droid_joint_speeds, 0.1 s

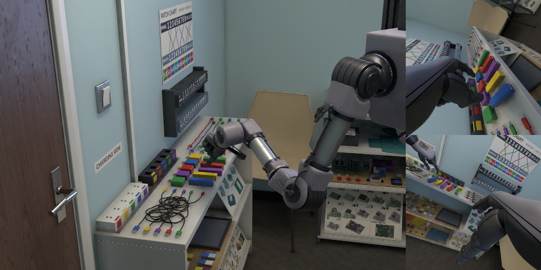R joints 4 7 131 40 -88 -13, 458 -166 161, 12 31 -94, 80 54 28, 96, tips 15 -12 123, 26 105 124, 5 106 125, -16 106 122, -40 102 103. L joints 4 19 111 27 -57 -50, 560 345 107, 52 31 -80, -67 72 -16, 16, tips 21 -34 125, 25 -95 126, 5 -34 76, -11 -33 67, -26 -32 61. Torso joints 457. Base. Camera -794 1244 785, 79 -51 -34, -55 -83 -3

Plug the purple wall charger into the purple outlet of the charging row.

[0.00, 0.02, 0.00, 0.01, 0.01, 0.01, 0.00, 0.000, 0.000, 0.000, 0.000, 0.000, 0.000, 0.000, 0.000, 0.000, 0.000, 0.000, 0.000, 0.000, 0.000, 0.000, 0.00, -0.01, 0.00, -0.01, 0.00, 0.00, 0.84, 0.000, 0.000, 0.000, 0.000, 0.000, 0.000, 0.000, 0.000, 0.000, 0.000, 0.000, 0.000, 0.000, 0.000, 0.000, 0.000, -0.013, -0.005, -0.05]
